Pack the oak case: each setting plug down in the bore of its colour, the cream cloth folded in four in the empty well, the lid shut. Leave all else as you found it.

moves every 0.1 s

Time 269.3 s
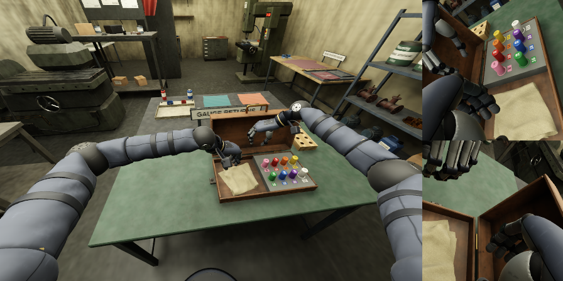C542 R557617374493600505405492530035t515522624i521572625m504572625r488572622l472574609e609575294 L518620340504600502415504447031t515476624i521430625m504430625r488430622l473428609e419576310 E500542

R516468504501521505500e522486484 L451485494497488504500t500517500i500483500m500485500r500488500l500483500e462486488
R514469506501520505500 L449487495498486503500t500518500i500482500m500482500r500482500e462487485
R511470508502520504500 L448489497499483502500
R509471511503521504500 L448491499499482501500l500496499
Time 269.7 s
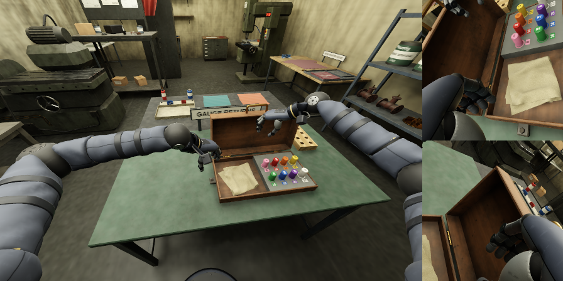C542 R562605376489599509418486555035t515522624i521572625m504572625r488572622l472574609e617569288 L499614338501600501427501431066t515494624i521412626m504413626r488412622l472411609e402570303 E500542

R507471514503521504500 L448493501499482500500
R504471518504520504500 L448494501499483500500
R500472522506520504500 L447494501500484501500
R496474525507520504500 L447494502500484501500
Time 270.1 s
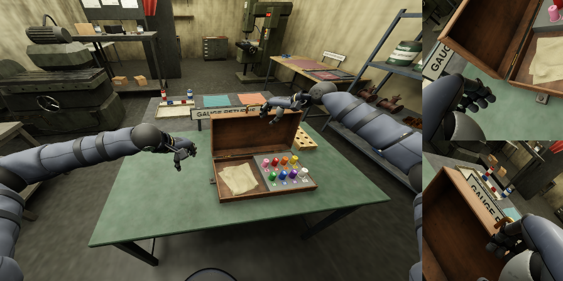C542 R564590386487597521443475578035t515522624i521572625m504572625r488572622l472574609e618565287 L473611339500600501450501413069t515495624i521411625m504411626r488410622l472409609e386568291 E500542

R493475528507520504500 L448494502499484501500e472490470
R492476529507520504500 L448494502499484500500e475489469
R491478529507519504500 L448494502500483500500
R492484528506518503500e483491517 L448494501500484501500
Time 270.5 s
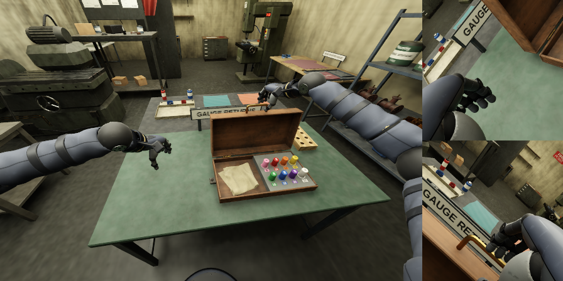C542 R561581398488594533466465588035t515522624i521572625m504572625r488572622l472574609e613561293 L453608339501600500471500404069t515495624i521411625m504411626r488410622l472409609e374565276 E500542

R493491527505516502500e482493516 L448494501500484501500
R494501526505513501500 L449494502500484500500
R496511525504510501500 L450494502500484500500
R497513519503506500500 L463495501500488500500
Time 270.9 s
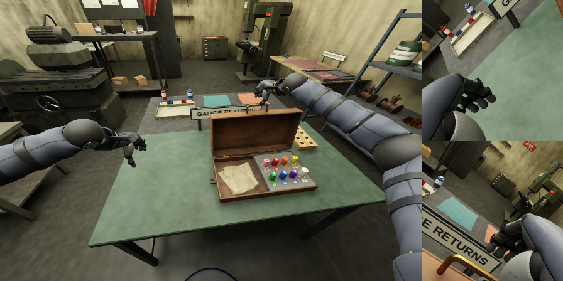C542 R559581411493591541486458590035t515522624i521572625m504572625r488572622l472574609e606560299 L428605340500600501498501400069t515495624i521411625m504411626r488410622l472409609e367562262 E500542

R499507508502503500500 L483498500
R501502501 L497500500499499501500
hold
hold
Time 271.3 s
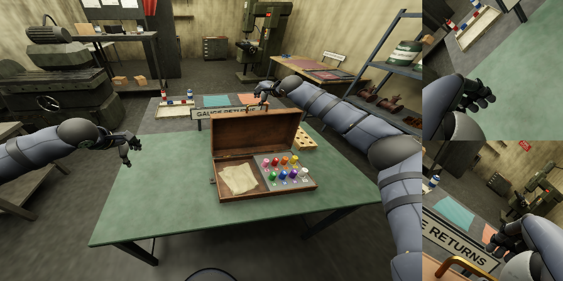C542 R558582412494590542488457590035t515522624i521572625m504572625r488572622l472574609e604561301 L425605340500600500500500400069t515495624i521411625m504411626r488410622l472409609e366562260 E500542

R499511505
R498522510
R497526512
R499524512
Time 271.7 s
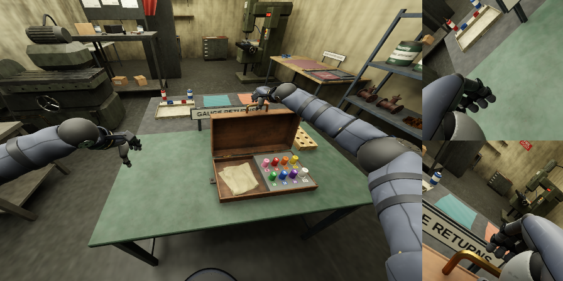C542 R558591416494591542488457590035t515522624i521572625m504572625r488572622l472574609e601564302 L425605340500600500500500400069t515495624i521411625m504411626r488410622l472409609e366561260 E500542

R500515507
hold
R499499499500500500500
Rt500505500i500496500m500496500r500496500l500495500
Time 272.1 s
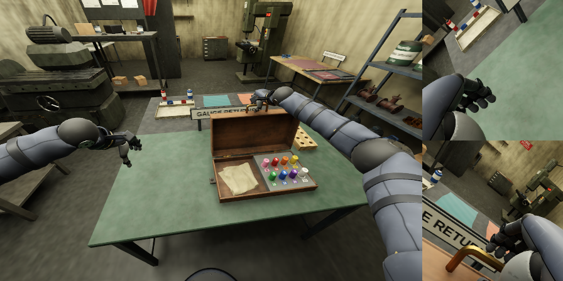C542 R558594417494591542488458590035t515522624i521572625m504572625r488572622l472574609e599566303 L425605340500600500500500400069t515495624i521411625m504411626r488410622l472409609e366562260 E500542

Rr500495500
Rt500505500i500496500m500495500r500495500l500495500
Rt500504500i500496500m500495500r500495500l500495500
Rt500504500i500496500m500495500r500495500l500495500
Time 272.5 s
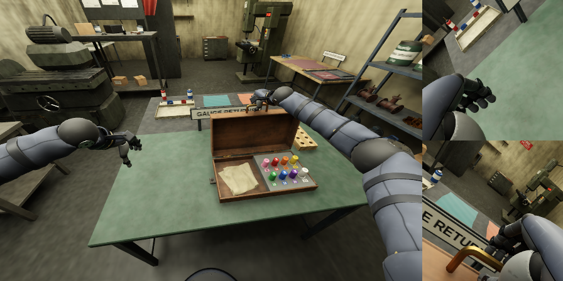C542 R558594417494591542488458590022t515528624i521566625m504565625r488565622l472566609e599566303 L425605340500600500500500400069t515495624i521411625m504411626r488410622l472409609e366562260 E500542

Rt500504500i500496500m500495500r500495500l501495500
Rt500504500i500496500m500495500r500495500l501495500
Rt500504500i500496500m500495500r500495500l500495500
Rt500504500i500495500m500495500r500495500l500495500
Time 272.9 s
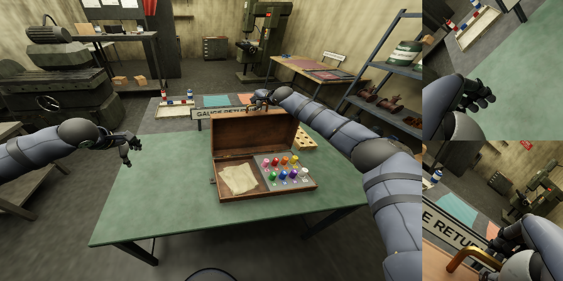C542 R557593417494591542488458590012t515533624i521561625m504559625r488558622l472560609e599566303 L425605340500600500500500400069t515495624i521411625m504411626r488410622l472409609e366562260 E500542

Rt500505500i500495500m500495500r500495500l500495500
Rt500505500i500495500m500495500r500495500l500495500
Rt500505500i500495500m500495500r500495500l500495500
Rt500505500i500495500m500495500l501500500
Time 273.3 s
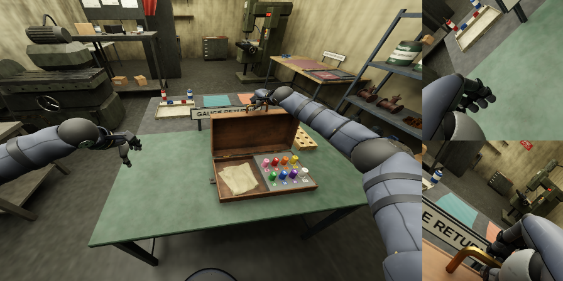C542 R557593417494591542487458590000t515538625i521555626m504553625r488552622l472556610e599566303 L425605340500600500500500400069t515495624i521411625m504411626r488410622l472409609e366562260 E500542

Rt499500500i500495500m500497500l501501499
Rt500507498i500498499m500500499r500497500l501498499
Rt501513495i499496497m500499498l500499499
R501499497t502517493i499494496m500498498
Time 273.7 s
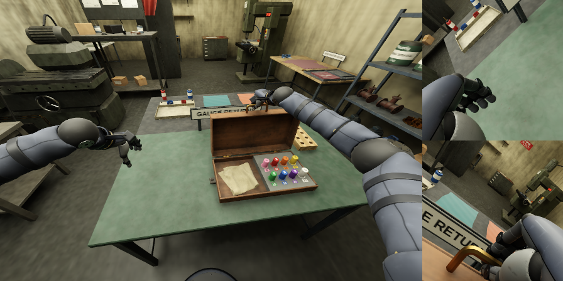C542 R557594417494591542487458590000t515541624i521552624m504550624r488550622l472558609e599566303 L425605340500600500500500400069t515495624i521411625m504411626r488410622l472409609e366562260 E500542

R503495484498500500500
R505491468496500499500m500498499r500497498e524492485
R507490454494501499500i500493498r500496498e531490478
R508492447494501500500e532492475
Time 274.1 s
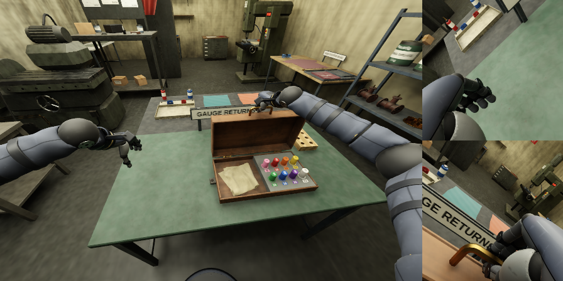C542 R560592402496593536487464592000t515543623i521552625m504550624r487550622l472559609e608564296 L425605340500600500500500400069t515495624i521411625m504411626r488410622l472409609e366561259 E500542

R508496445493500500500
R508500447492500499500i499493497
R507505449493500499500
R507509449493500500500
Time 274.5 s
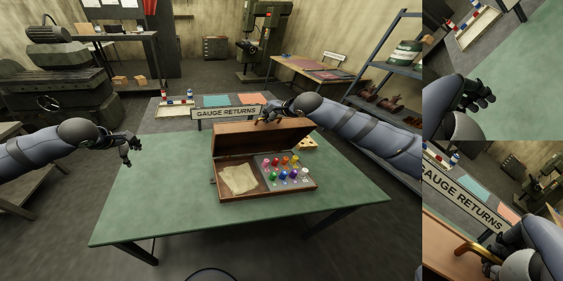C542 R562592382497596528486472595000t515543623i521552625m504550623r487549622l472559609e621563284 L425605340500600500500500400069t515495624i521411625m504411626r488410622l472409609e366561259 E500542

R507513448492501500500t502514495l501498500
R507517450493501499500e518499472
R507521453493500499500e517497472
R506525454493500499500
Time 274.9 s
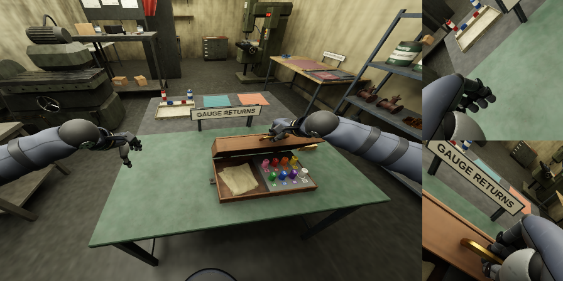C542 R565601360498598518486482597000t515544623i521552625m504550624r487548621l472559610e629563272 L425606340500600500500500400069t515495624i521411625m504411626r488410622l472409609e366562260 E500542

R506529456493500499500l500498499
R506532460493500500500
R505535462494500500500
R505538465495500499500m501498499
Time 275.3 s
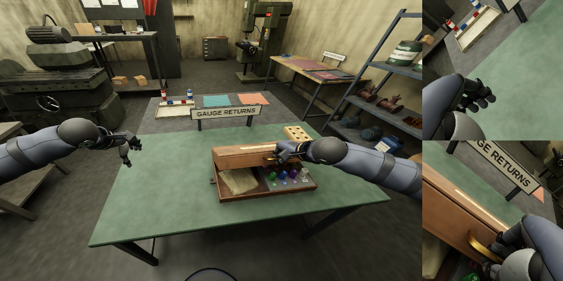C542 R568617339499600508486492599000t515544623i521552625m504550624r487547621l472558609e634565261 L425605340500600500500500400069t515495624i521411625m504411626r488410622l472409609e366562260 E500542

R504541468
R504544471501501500500l501499500
R503546475503501501500
R503546479503500501500
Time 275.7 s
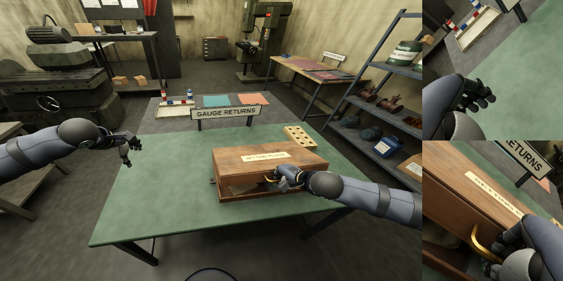C542 R570634329499600509487491599000t515544623i521552625m505550624r488547621l472558609e636568253 L425605340500600500500500400069t515495624i521411625m504411626r488410622l472409609e366562260 E500542

R502539485
R501531491502500500500
R500523495
R500519496502500500500
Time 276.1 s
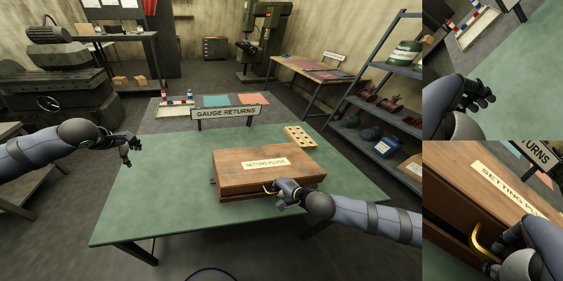C542 R570649324498599512486488598000t515544623i521552625m505550624r488547621l473558609e636572251 L425605340500600500500500400069t515495624i521411625m504411626r488410622l472409609e366562260 E500542

R500518497e498505504
R500517498
R500510499
hold
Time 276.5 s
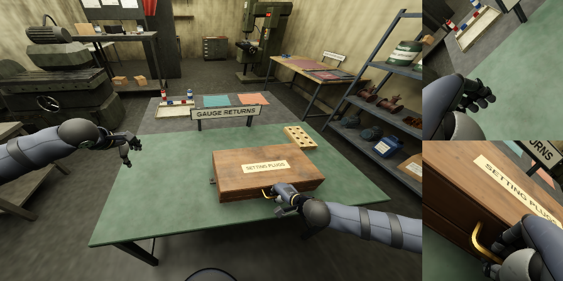C542 R571657322498599513486487598000t515544623i521552625m505550624r488547621l473558609e635575252 L425605340500600500500500400069t515495624i521411625m504411626r488410622l472409609e366562260 E500542

hold
hold
R500499501501500500500t501510495i499495498m499500500r500502500l500501500
Rt501498499i500505500m499509501r500506501l500504500
Rt500483501i500514501m500517502r499517502l500512500
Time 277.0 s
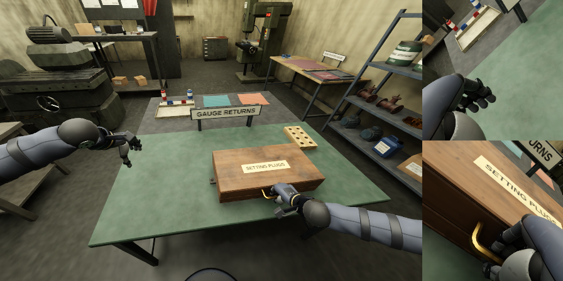C542 R571657322498599514486486598000t515542623i521555625m504551623r488551621l472561609e635575252 L425605340500600500500500400069t515495624i521411625m504411626r488410622l472409609e366562260 E500542

Rt500478502i500519501m499521502r499524502
Rt500482501m500522502r500518500l501509500
Rt500492500i500507500m500521502r501508499l500506500
Rm500521502r501502499
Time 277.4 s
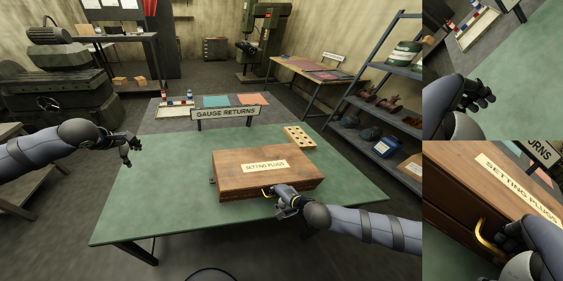C542 R571657322498599514487485598029t515522624i521572626m504561623r487572622l473573609e635575253 L425605340500600500500500400069t515495624i521411625m504411626r488410622l472409609e366562261 E500542

Rm500521502
R498498509m500522502r500501500
Rm500523502 L499502503
R498488509m500523501
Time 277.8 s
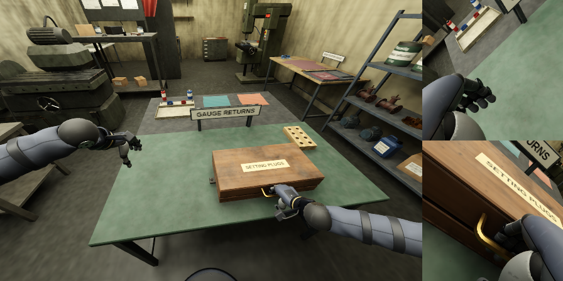C542 R571657321498599515487485598033t515522624i521572625m504568625r488572622l472574609e635575253 L425605340500600500500500400069t515495624i521411625m504411626r488410622l472409609e366562261 E500542

R499472507m500522501
R499458506m501519500
R500450503
R503447508497501499500t500490500i500509500m500516498r500509500l500510500 L500500501
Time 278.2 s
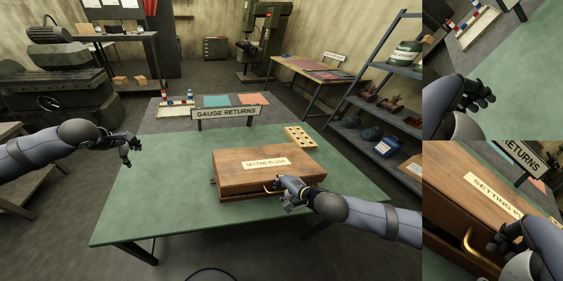C542 R571638322498599515487485598043t515522624i521572626m505586625r488573622l472575609e638568247 L425605340500600500500500400069t515495624i521411625m504411626r488410622l472409609e366562260 E500542

R505447517494504499500t500482500i500517500m500523497r500517500l500517499
R507449525493505500500m499505500r500514500
R508450531493506500500m499494502r500509500 L501500501
R508453532493506499500m500490502r500503500
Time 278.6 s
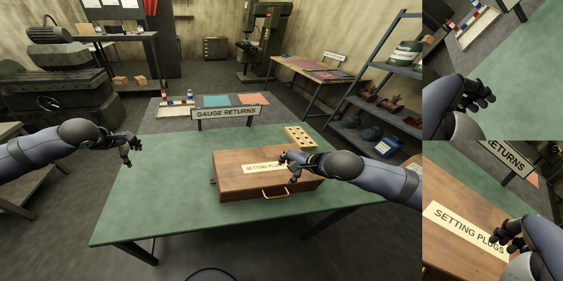C542 R574615333500600506496494600072t515504624i521589626m504593625r488589622l472591608e637564251 L426605340500600500500500400069t515495624i521411625m504411626r488410622l472409609e366562260 E500542

R506458529493505499500e493493529
R504470521495504500500m500498500
R501486510 L499500499
hold
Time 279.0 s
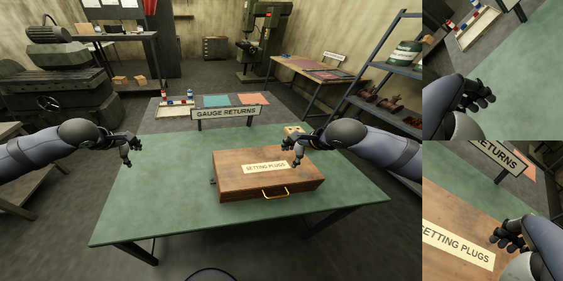C542 R576605340500600500500500600071t515504624i521589626m504590625r488590622l472591608e635562259 L426605340500600500500500400069t515495624i521411625m504411626r488410622l472409609e366562260 E500542

hold
hold
hold
hold
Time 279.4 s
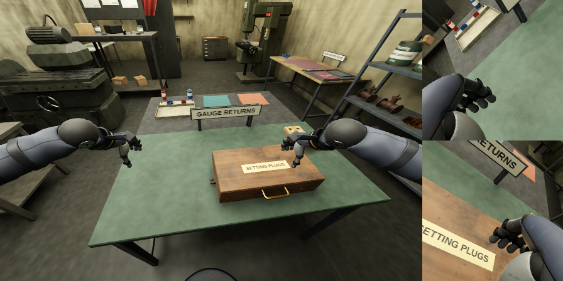C542 R576605340500600500500500600071t515504624i521589626m504590625r488590622l472591608e635562260 L425605340500600500500500400069t515495624i521411625m504411626r488410622l472409609e366562260 E500542

R500501501
hold
hold
hold
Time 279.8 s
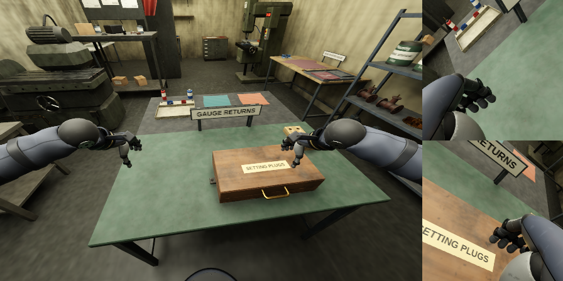C542 R576605340500600500500500600071t515504624i521589626m504590625r488590622l472591608e635562260 L425605340500600500500500400069t515495624i521411625m504411626r488410622l472409609e366562260 E500542

hold
hold
hold
hold
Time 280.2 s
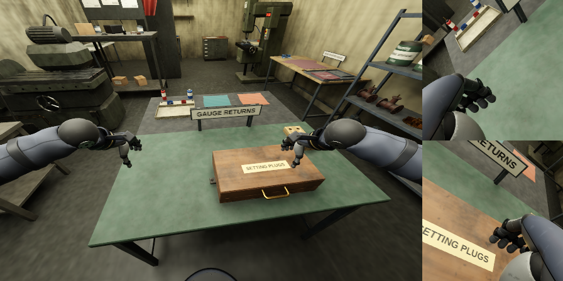C542 R576605340500600500500500600071t515504624i521589626m504590625r488590622l472591608e635562260 L425605340500600500500500400069t515495624i521411625m504411626r488410622l472409609e366562260 E500542

done
